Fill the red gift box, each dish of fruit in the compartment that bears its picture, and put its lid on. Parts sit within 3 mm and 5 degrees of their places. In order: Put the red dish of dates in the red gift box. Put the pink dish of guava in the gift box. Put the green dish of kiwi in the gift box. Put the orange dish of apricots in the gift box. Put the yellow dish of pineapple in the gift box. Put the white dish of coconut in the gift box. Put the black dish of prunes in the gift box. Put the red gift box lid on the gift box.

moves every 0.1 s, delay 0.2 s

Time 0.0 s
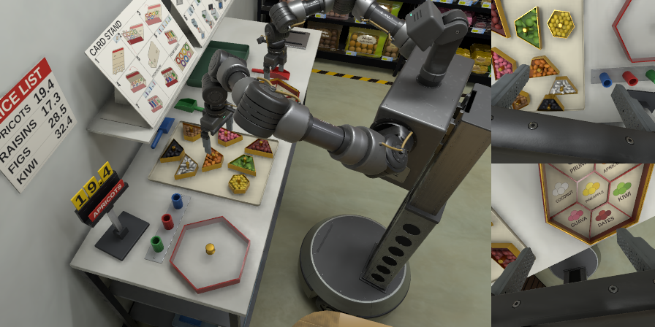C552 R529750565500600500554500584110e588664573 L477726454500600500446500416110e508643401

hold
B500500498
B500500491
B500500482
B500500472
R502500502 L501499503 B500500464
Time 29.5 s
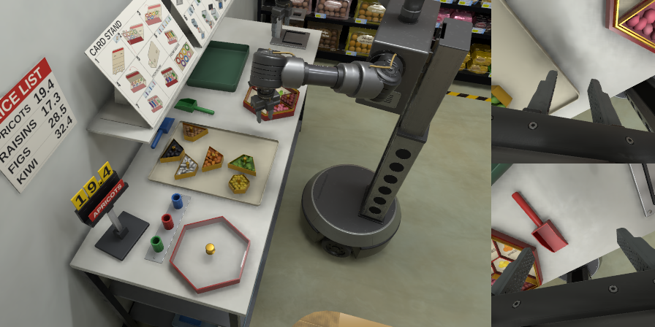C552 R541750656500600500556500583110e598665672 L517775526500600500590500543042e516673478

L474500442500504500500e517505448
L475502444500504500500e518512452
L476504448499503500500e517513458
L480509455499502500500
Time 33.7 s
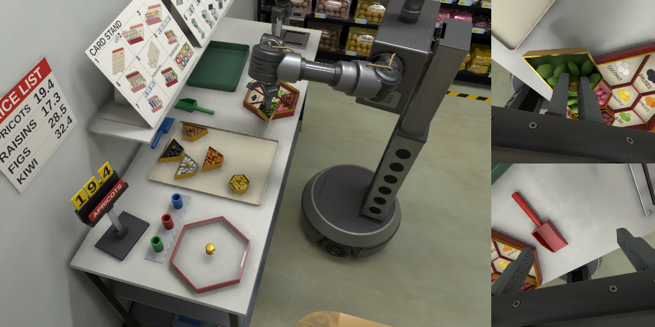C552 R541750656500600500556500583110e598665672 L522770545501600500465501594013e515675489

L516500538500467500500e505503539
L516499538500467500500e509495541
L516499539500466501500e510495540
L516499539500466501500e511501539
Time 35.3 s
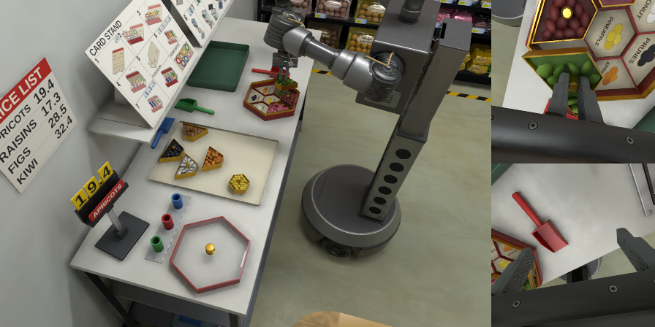C552 R541750656500600500556500583110e598665672 L542775596501600501400501506013e530681541

L500503499499500501500
L501507498499499501500
L501511499
L501514500
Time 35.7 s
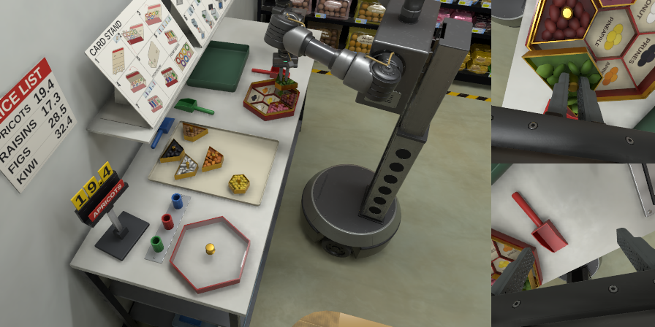C552 R541750656500600500556500583110e598665672 L543776596500600500400500506013e530681541

L500517500
L500518500
L500515500
L501512500
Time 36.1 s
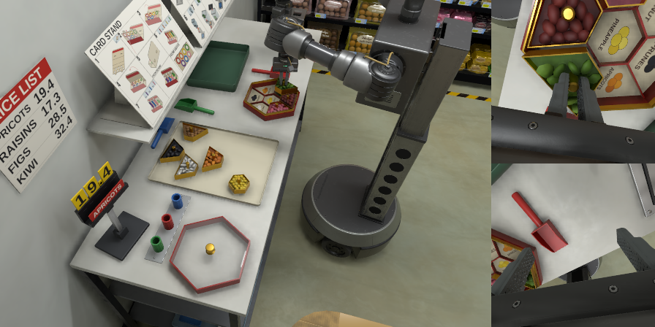C552 R541750656500600500556500583110e598665672 L543783595500600499400500505013e530685543

L500508500
L500504500
hold
hold
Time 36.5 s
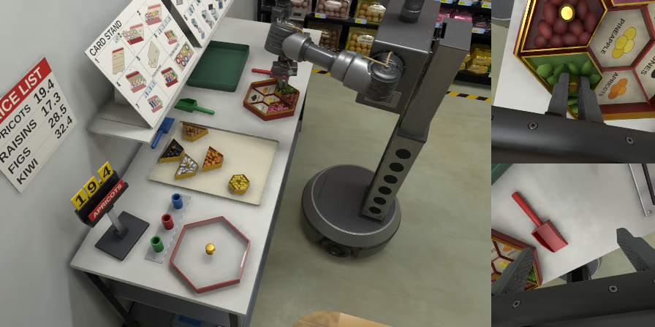C552 R541750656500600500556500583110e598665672 L543787596500600499400500505013e530690543

L500501499500500500519
hold
hold
L500500500
hold
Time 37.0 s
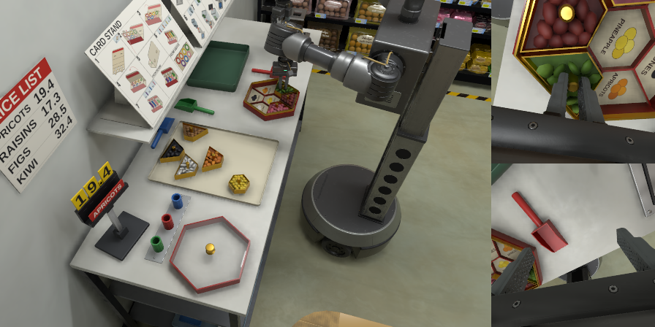C552 R541750656500600500556500583110e598665672 L543787595500600500400500505023e530690543

hold
L500496500
L500491500
L496482494500500500510
L490474485e491477483
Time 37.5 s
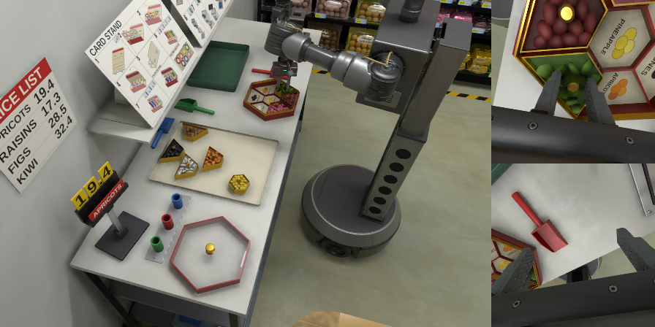C552 R541750656500600500556500583110e598665672 L543787595500600500400500505032e530690543

L480473472e485475471
L471480459500501500500e480479459
L464489450500502499500
L462496446499503499500
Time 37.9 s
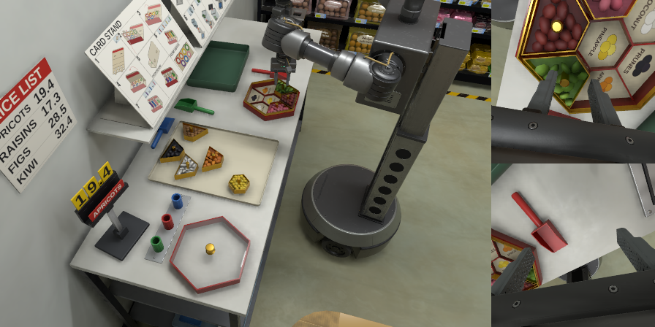C552 R541750656500600500556500583110e598665672 L539778590499600500400499505042e527682537

L462499446499503500500
L463500448500503500500
L463500447500503500500e489496447
L463500447500503500500e493494450
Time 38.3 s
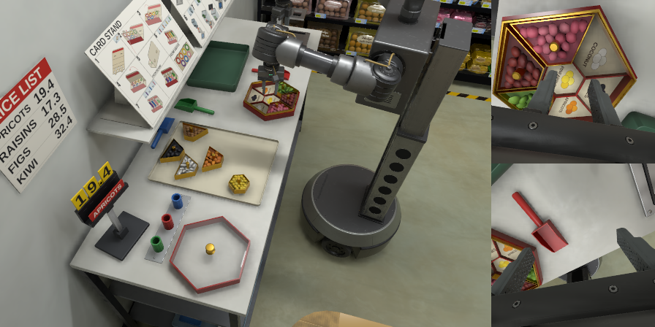C552 R540750656500600500556500583110e598665672 L524775569500600500400500508042e518678515

L462500446500503500500e496494452
L462500447500503500500
L462500447499503500500
L463499448499503500500
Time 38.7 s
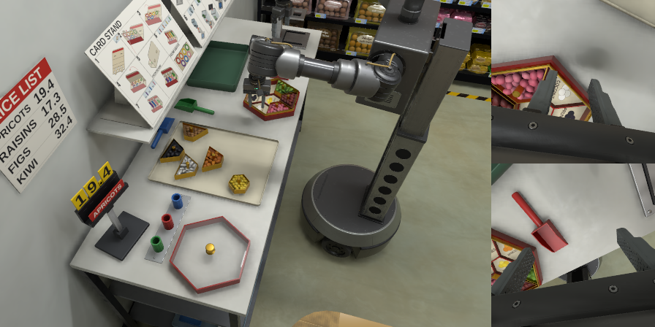C552 R541750656500600500556500583110e598665672 L508775547500600500401500513042e515676494

L462499447500503500500
L462500448500503500500e504507463
L462501447500503500500
L462500447500503501500e504512472
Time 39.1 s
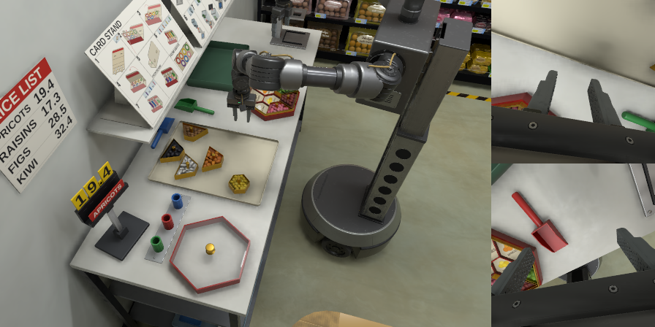C552 R541750656500600500556500583110e598665672 L493775525500600500401500517042e515677476

L463501448500503501500
L466504450
L469508457
L474514465499501501500e499516497
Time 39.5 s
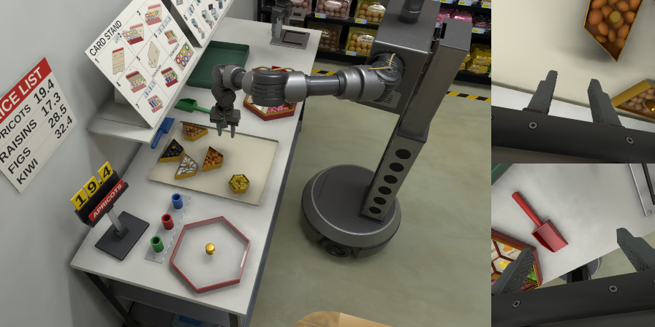C552 R541750656500600500556500583110e598665672 L477776504500600500402500521042e517681464

L483520477e498520500
L492523489
L498521497500500500500
L500514500
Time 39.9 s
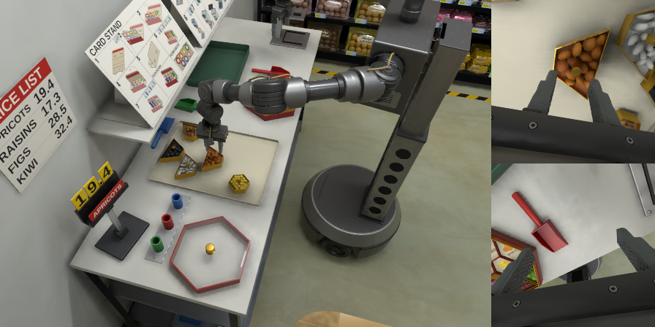C552 R541750656500600500556500583110e598665672 L467781489500600500403500523042e517687463

L500507501
L500503501
hold
hold
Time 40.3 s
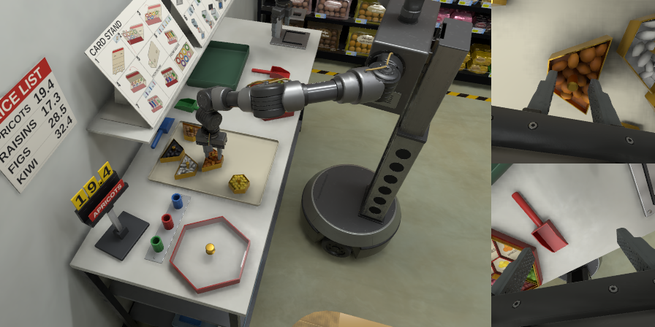C552 R541750656500600500556500583110e598665672 L466787488500600500403500523042e516691464

hold
L501499500500500500460
L501499500500500500460
L500500500500500500460
L500500500500500500466
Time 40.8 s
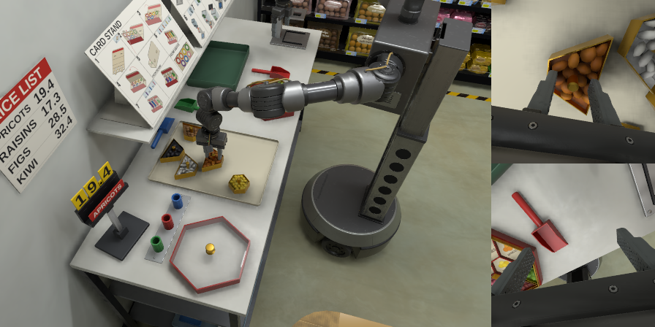C552 R541750656500600500556500583110e598665672 L466788488500600500403500523041e516691464

hold
hold
L500497500
L500491500
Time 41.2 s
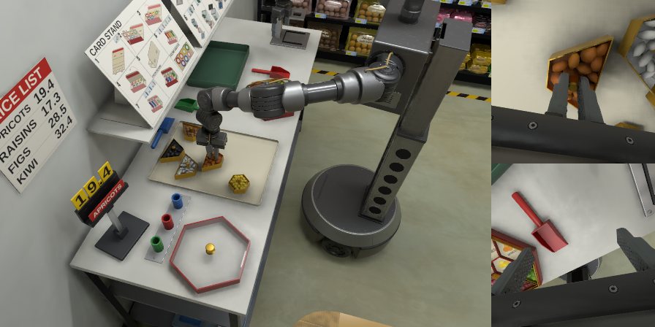C552 R541750656500600500556500583110e598665672 L466788488500600500403500523013e516691464

L501479502
L503467505
L509462517500501500500
L518466534500504500500
